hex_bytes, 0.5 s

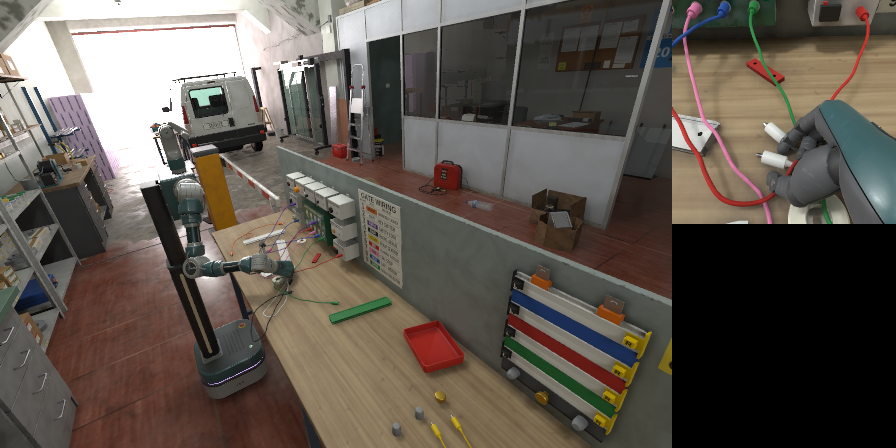R -345 888 1349, -15 81 57, 98 4 20, 11, tips 15 28 124, 16 64 125, 6 44 74, -10 40 66, -21 39 59. Base. Camera 1763, -5 44 90, 99 11 0

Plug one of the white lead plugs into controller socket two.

800800800800800800FA480685A7FF80C79D800800800800800800800800800800800800800
